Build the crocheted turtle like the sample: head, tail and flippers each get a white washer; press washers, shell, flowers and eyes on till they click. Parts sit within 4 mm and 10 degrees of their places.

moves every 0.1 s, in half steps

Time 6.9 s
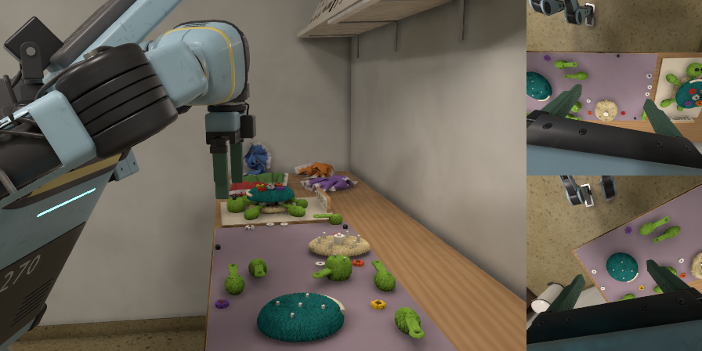C511 R485545450499600501515499599110e462504379 L480533548500600501515499599110e408491571

hold
B500501500
B501504502
B501508504
B502513506
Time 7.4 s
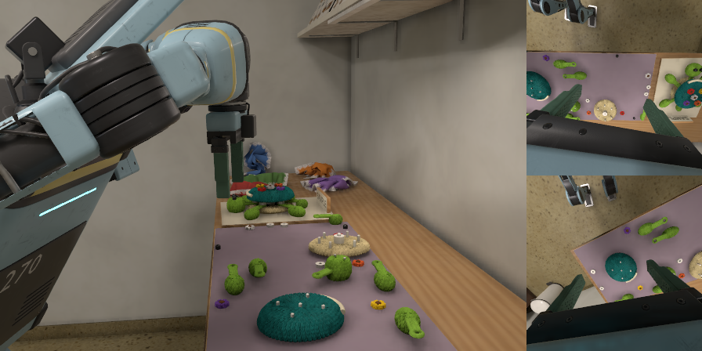C511 R485545452499600501514499599110e463504381 L480533550500600501515499599110e408491573

B502517507
B503521509
B504524510
B504527512
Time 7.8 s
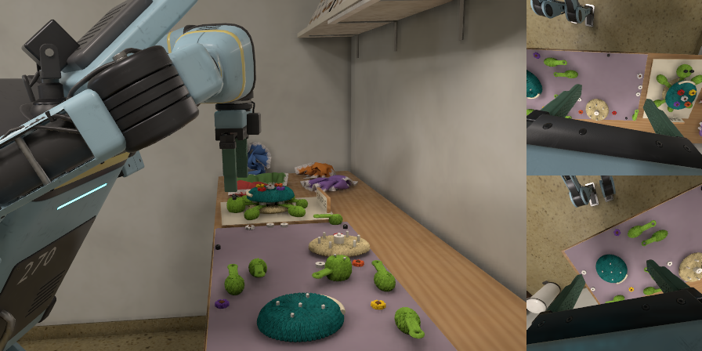C511 R487545464499600501512499599110e467504391 L480533561500600501512499599110e407491582

B504530513
B504533514
B505534515
B505536515
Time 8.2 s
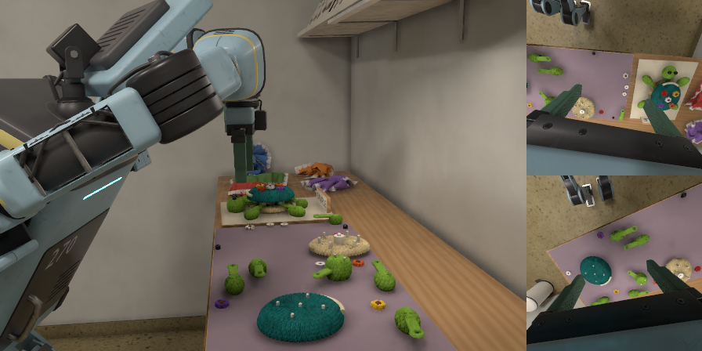C511 R490545482499600501508499600110e473504409 L479533579500600501508499600110e405491597

B505537516
B505538516
B505538517
B505538516
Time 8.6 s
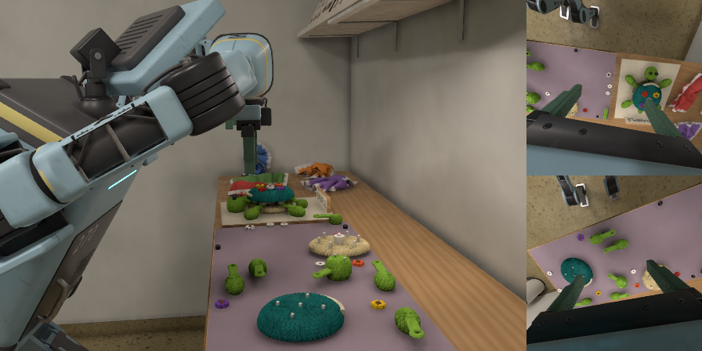C511 R493545504499600501503499600110e479504430 L477533600500600500503500600110e402491614

B505537516
B505536516
B505534515
B505532514
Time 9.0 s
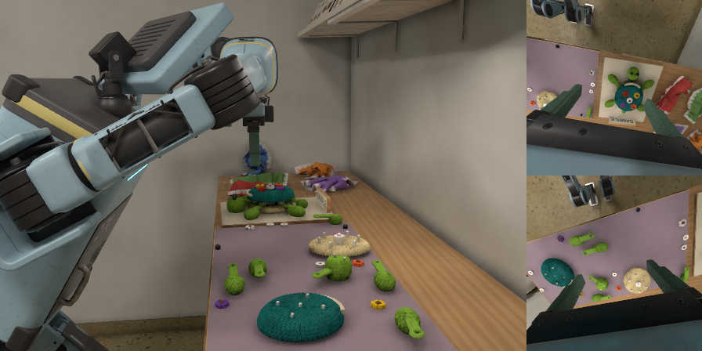C511 R494545524499600500498500600110e484504450 L474533620500600500498500600110e398491630

B504530513
B504527511
B503523510
B503520509
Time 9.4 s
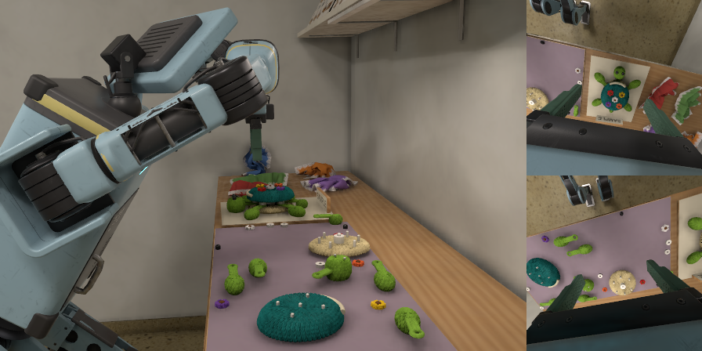C511 R495545540499600500494500600110e487504465 L471533635500600500495500600110e395491643

B502516507
B502512505
B501508503
hold
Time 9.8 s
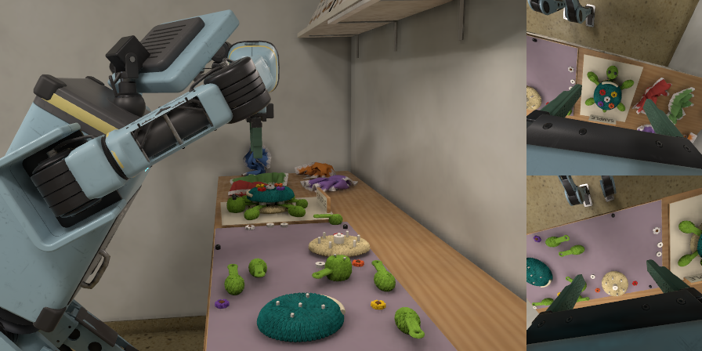C511 R495545548499600500493500600110e489504472 L469533642500600500493500600110e393491648

hold
hold
hold
hold
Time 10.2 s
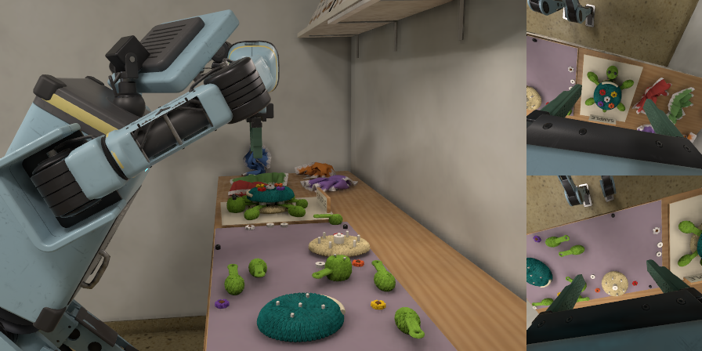C511 R495545547499600501493499600110e488504472 L469533641500600501493499600110e393491648

R503500489
R510500470
R520500443500502500500
R526500419500504500500
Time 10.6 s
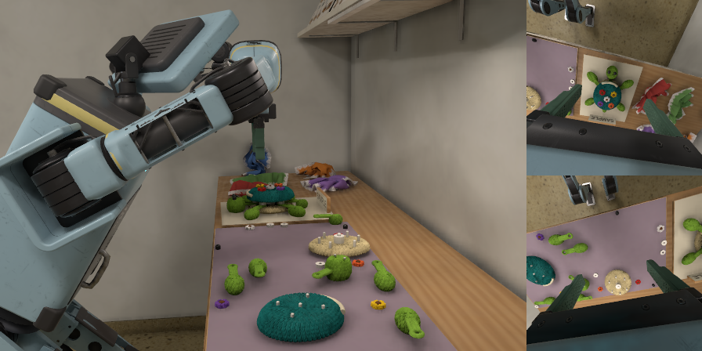C511 R497545541500600500493499600110e490505466 L469533642500600500493500600110e393491648

R534500400500504500500
R537498387500504500500e500508394
R537498383498504501500e492508396
R537498384498504501500e488514401
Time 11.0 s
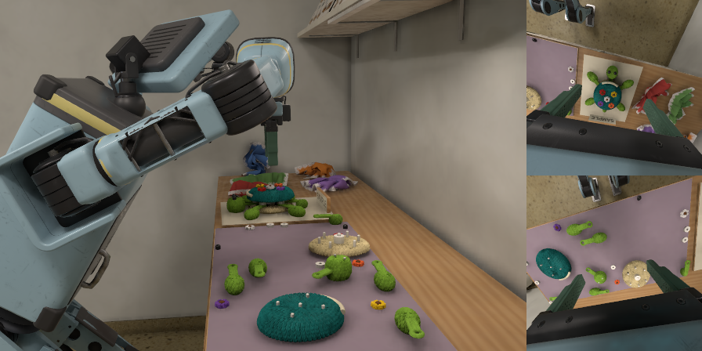C511 R504545517500600501496499600110e490507444 L469533641500600500493500600110e393491648

R539500383498504501500e481516402
R539500383500504500500
R538500382500506500500
R537500383497506499500
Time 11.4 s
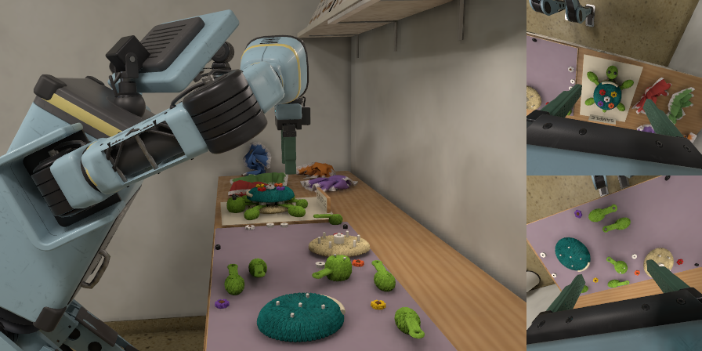C511 R513545492500600501500499600110e485512424 L469533642500600500493500600110e393491649

R537500384497504499500
R537500384498504501500e465516435
R539502383498504501500e463514440
R537508384499504498500
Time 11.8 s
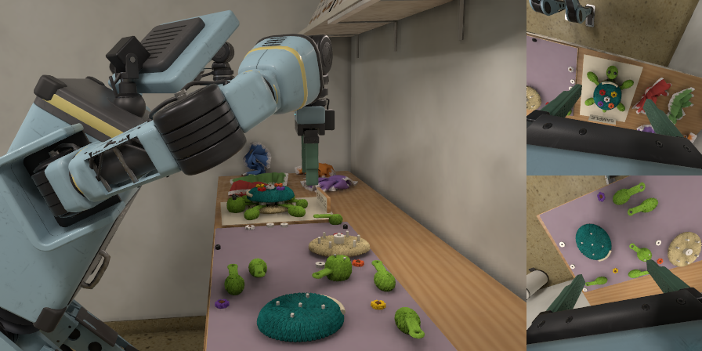C511 R521545467500600500503500600110e478516409 L469533642500600500493500600110e393491648

R537528391499504498500
R533552402498504501500
R524582427
R515604454e478544466
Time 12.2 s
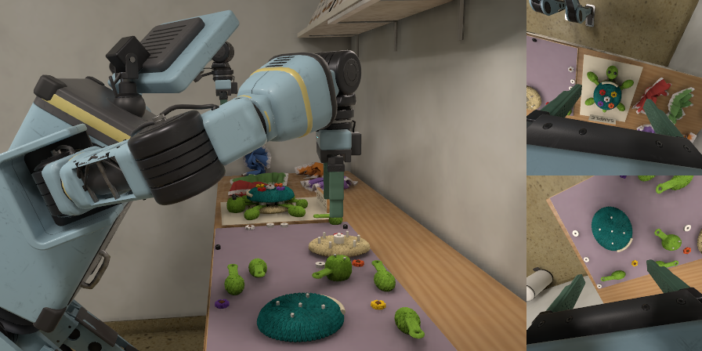C511 R528556446499600500506500600110e472524399 L469533641500600500493500600110e393491648

R507606478499502498500e486536478
R502594495
R498568501
R500540500
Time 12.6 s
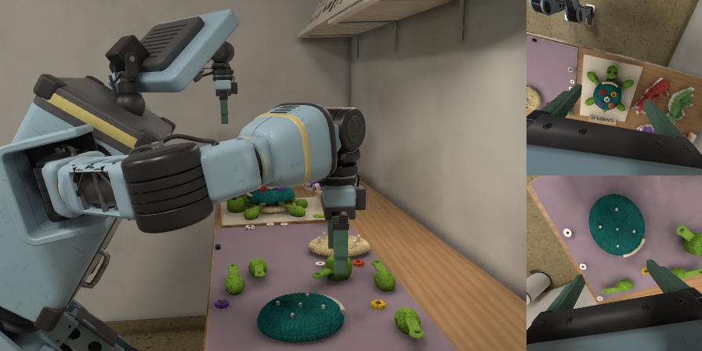C511 R528576443500600500507500600110e470531395 L469533642500600501493499600110e393490649

R500518500
hold
hold
hold
hold
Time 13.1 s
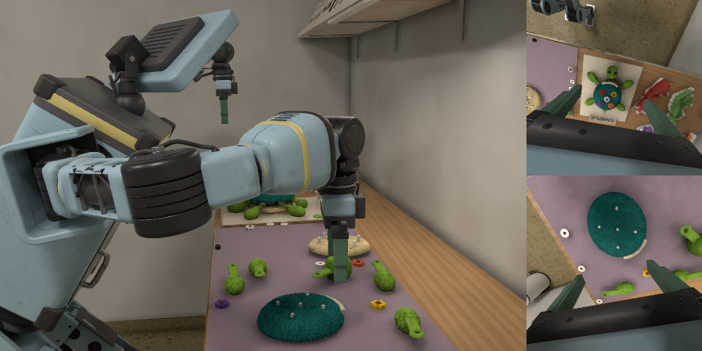C511 R528578443500600500507500600110e470532395 L469533642500600500493500600110e393490649

L500500500499498498500
L499500503499496498500
L498502505496494497500
L498504505494490496500e492520511
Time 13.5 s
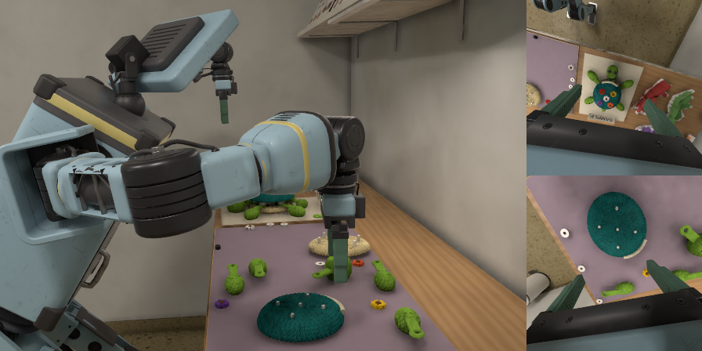C511 R528578443500600500507500600110e470532395 L469534642502600499490502599110e392491649

L499504507493486495500
L498506510492484493500e489528517
L497506508491482491500e486534521
L499508507489480492500
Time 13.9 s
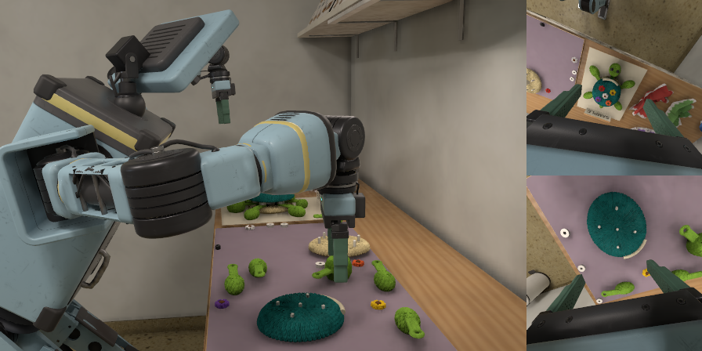C511 R528578443500600500507500600110e470532395 L468535644508599493477509597110e390497653

L502508508487478493500e490538521
L505510506485476492500e492548524
L507514505482474491500e495552525
L510514502480474492500e497554524
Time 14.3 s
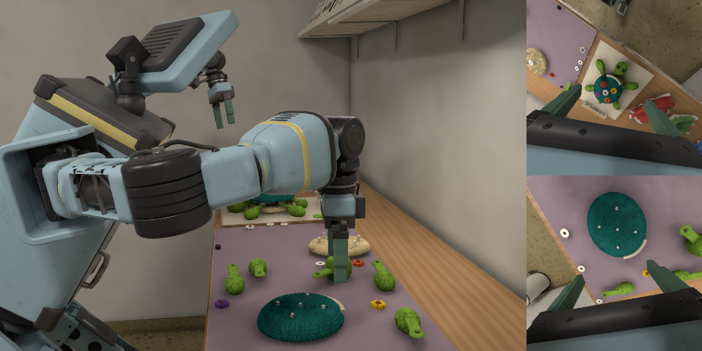C511 R528578443500600500507500600110e470532395 L470537645516597483461522589110e388507657

L514512497478474493500e503556523
L519512493477474494500e509558522
L523512488478474496500e515560521
L528510484476474497500e522560520
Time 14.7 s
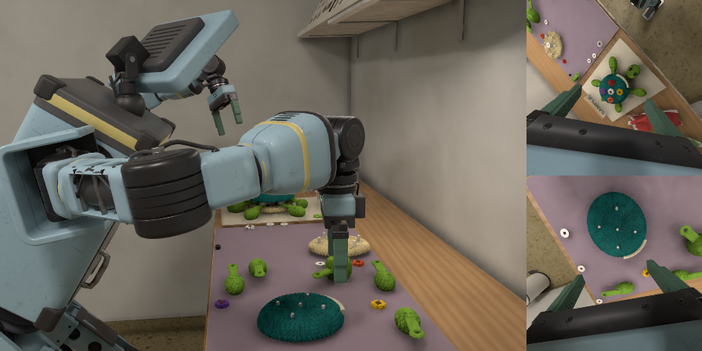C511 R528578443500600500507500600110e470533395 L474540643525592471445539574110e389519662

L531508477474476498500e530560519
L537502472475478499500e538558517
L543500465476480501500e550556515
L547494456476482501500e555548510
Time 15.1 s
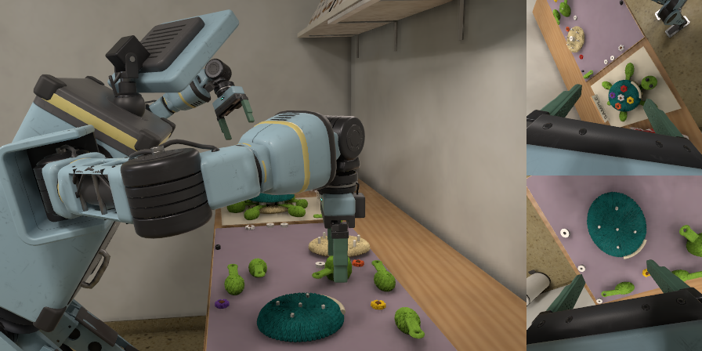C511 R528578443500600500507500600110e470532395 L483540636531585458435551556110e398532666

L550490448477484503500e565544505
L555486440478488505500
L563486434479494506500
L569488429483500506500e595518488
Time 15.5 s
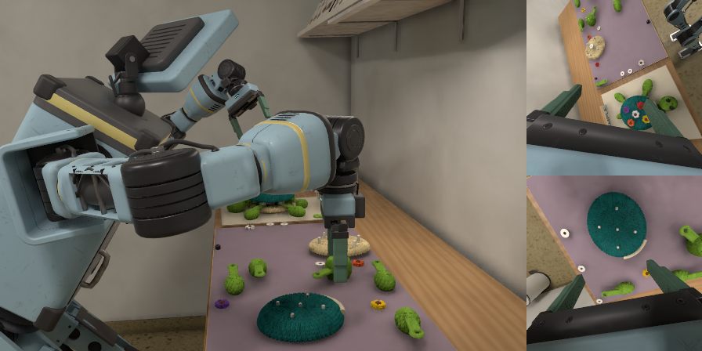C511 R528578443500600500507500600110e470532395 L495537623532579447429557542110e418543666

L572494425488506506500e579486484
L572500425494512505500e587484476
R500500500 L575512423498518505500e597494466
L577520422500524504500e597496457
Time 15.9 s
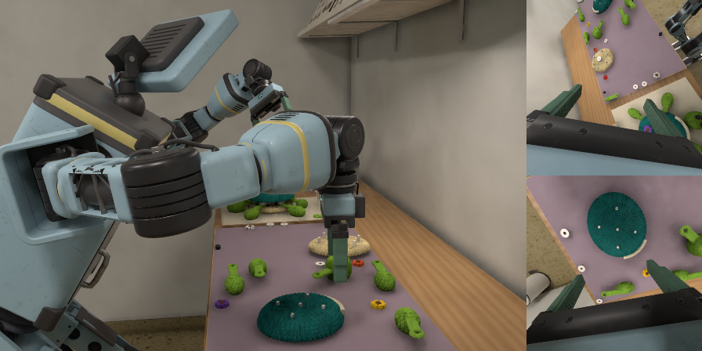C511 R528578443500600500507500600110e470532395 L511538606522578441431555547110e438541660

L572528421505526504500e594490452
R500500500 L566532419508526503500e589490446
L561532417512526501500e585488438
L556532415513526500500e577478436
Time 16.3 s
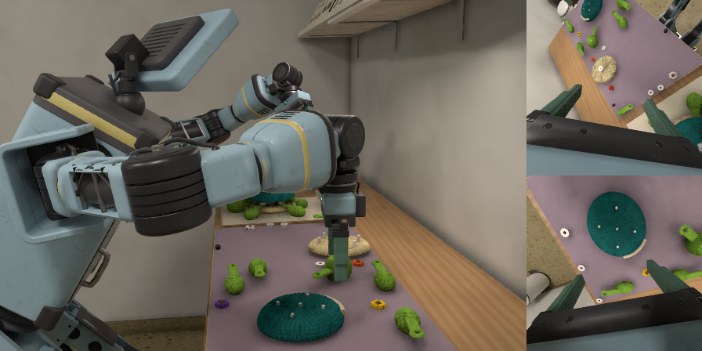C511 R528578443500600500507500600110e470532395 L526545588508582444441549564110e458538648

L548536415516526501500e571478432
L543532417518524500500e565478429
L536528421520522499500e556470429
L532530425520522499500e549472428
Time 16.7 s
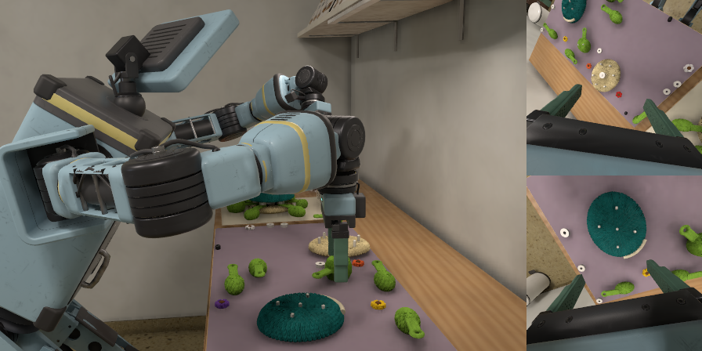C511 R528578443500600500507500600110e470532395 L534552570498589455454539580110e472533632

L528526432519522497500e542474429
L525524435521520496500e539476426
Re498496501 L521518440522518495500e531474428
L517518444522516495500e524476432
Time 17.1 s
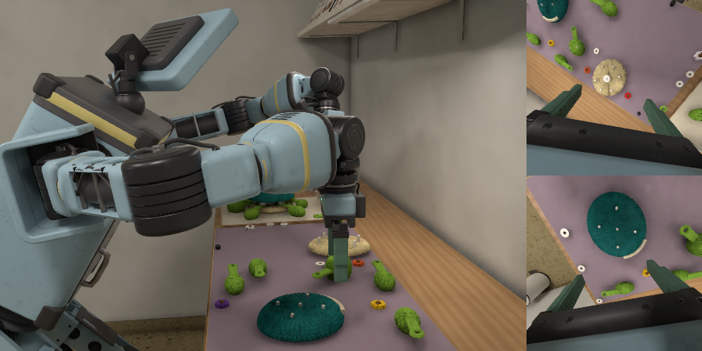C511 R528578443500600500507500600110e470532395 L539557556494595471468526591110e481527616

L514516452520516494500e521474435
L512512458520514494500e513476442
L512506462517512494500e512480444
L510506466517512494500e509484448
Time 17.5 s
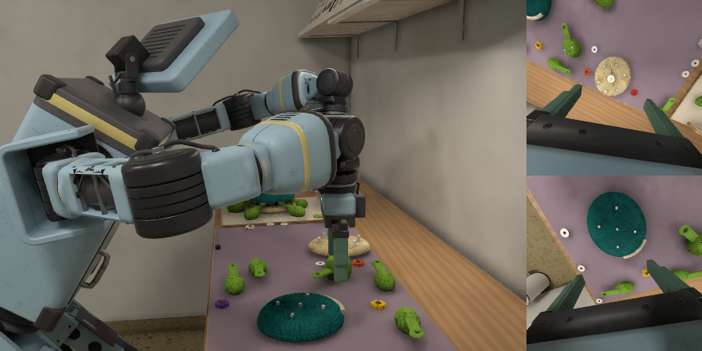C511 R528578443500600500507500600110e470532395 L542559548495599485479514597110e484522603

L508506471515510495500e506482454
L508504476515510495500
L508502480513508495500
L505502484512506496500
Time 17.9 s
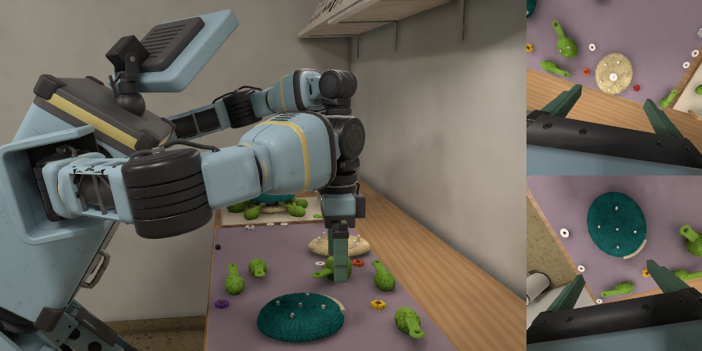C511 R528578443500600500507500600110e470533395 L544560543498600496486504599110e486520593

L504500487507504496500
L503500489505504497500
L502498495504502498500
L501500497502502499500
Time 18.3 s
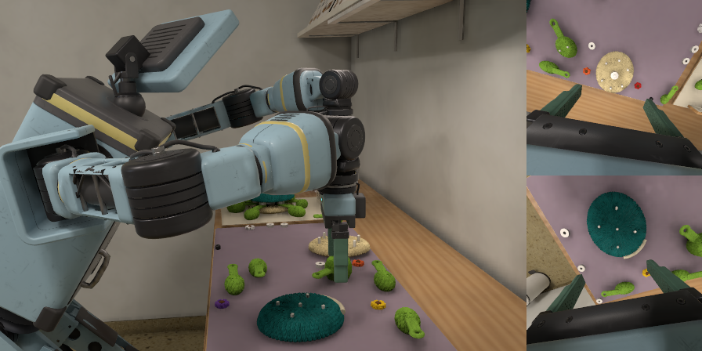C511 R528578443500600500507500600110e470533395 L544560541500600500488500599110e486519589

L500500500
hold
hold
L499512498500500500460
L499530498502498499460e501506506
